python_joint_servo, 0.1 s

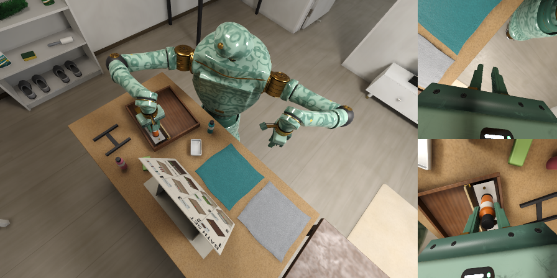R joints 115 58 -84 116 142 -124 50, 484 -266 921, 1 -1 -100, 79 -61 1, 31. L joints 125 69 -85 131 157 -129 20, 399 284 958, -1 0 -100, -100 1 1, 20. Torso joints 173. Base. Camera 891 41 1745, -47 -4 -88, -28 96 10
right.servo_j([2.000, 1.016, -1.464, 2.028, 2.476, -2.166, 0.867])
right.gripper.move(0.031)
left.servo_j([2.188, 1.207, -1.479, 2.287, 2.733, -2.249, 0.355])
left.gripper.move(0.020)
torso.move(0.173)
base.move(0.000, 0.000, 0.000)

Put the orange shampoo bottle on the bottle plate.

right.servo_j([1.977, 1.018, -1.462, 2.032, 2.448, -2.150, 0.857])
right.gripper.move(0.025)
